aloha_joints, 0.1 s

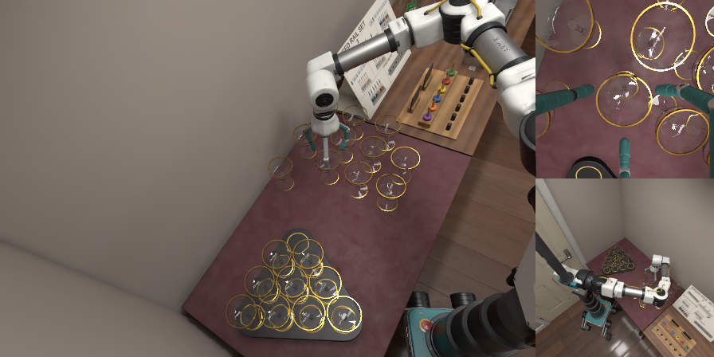R joints 68 86 -84 95 -93 74 41, 412 -504 147, 0 0 -100, -85 53 0, 93, tips 0 -53 199, 46 27 199, -46 26 199. Torso joints 413. Base. Camera 378 147 1069, 21 -51 -83, -98 -7 -20
[1.194, 1.503, -1.472, 1.650, -1.628, 1.283, 0.711, 0.53, 0.000, -0.053, 0.199, 0.046, 0.027, 0.199, -0.046, 0.026, 0.199, 0.413, 0.000, 0.000, 0.000]

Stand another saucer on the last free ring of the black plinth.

[1.189, 1.500, -1.474, 1.648, -1.630, 1.277, 0.714, 0.55, 0.000, -0.055, 0.199, 0.047, 0.027, 0.199, -0.047, 0.027, 0.199, 0.413, 0.000, 0.000, 0.000]
